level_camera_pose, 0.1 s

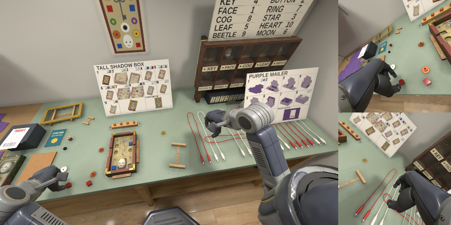R 181 476 334, 0 100 0, -31 0 95, 24, tips 15 19 124, 15 74 125, 7 43 74, -10 40 66, -21 39 59. L -420 565 146, 0 100 0, 52 0 -85, 10, tips 16 -29 124, 15 -65 125, 7 -44 74, -10 -41 66, -21 -39 60. Base. Camera 619, 0 73 68, 100 0 0
R545619333500600500469500595024t500500500i500500500m500500500r500500500l500500500 L395641287500600500552500415010t500500500i500500500m500500500r500500500l500500500 B500500500

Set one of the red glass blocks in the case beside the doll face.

Ri500499500 L395642287500600500552500415010m500500499l500500499
